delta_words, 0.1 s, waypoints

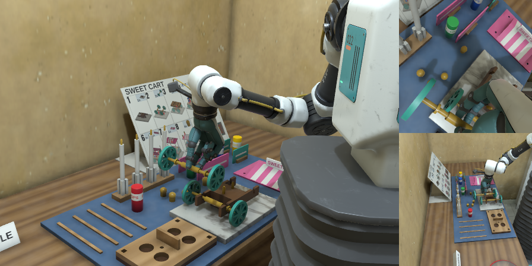R -3 460 1018, -33 86 -39, 49 51 71, 9, tips 15 34 124, 24 58 126, 6 58 125, -10 42 56, -22 42 51. Base. Camera 617, 1 34 94, 100 -3 0

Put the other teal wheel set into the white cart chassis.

R right 18 up 9 near 6 tipnear 1 tipright 2 close 9t501514495i499494498m500493497r501499501l500500500 B500500501
